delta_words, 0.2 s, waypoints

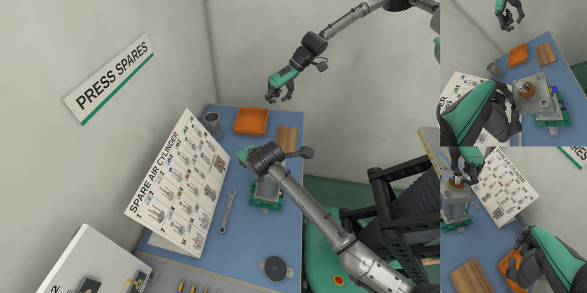R 172 500 657, 0 100 -1, -98 0 -18, 8, tips 17 30 106, 18 64 108, 6 44 74, -10 40 66, -21 39 60. L 61 545 376, 0 100 -1, 13 -1 -99, 7, tips 17 -30 106, 20 -62 108, 7 -43 65, -10 -41 58, -22 -41 53. Base. Camera 729, -7 74 67, 100 10 0

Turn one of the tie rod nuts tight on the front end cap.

R right 1 close 1t500500500i500500500m500499500r500500500l500500499 L near 2 tipaway 1 ccw 23 close 1t500500500i500500500m500500506r500501504l501501504 B500500500
